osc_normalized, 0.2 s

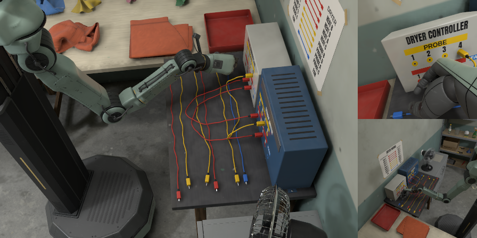R 642 409 67, 11 75 -66, 99 -16 -2, 8, tips 19 36 149, 21 76 150, 8 52 89, -14 48 80. Base. Camera 713 -761 1222, -16 58 -80, 98 17 -7

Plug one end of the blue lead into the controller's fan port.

[-0.027, 0.057, -0.073, -0.011, 0.004, 0.226, 0.86, 0.000, 0.000, 0.000, 0.000, 0.000, 0.000, 0.000, 0.000, 0.000, 0.000, 0.000, 0.000, 0.000, 0.000, 0.000]
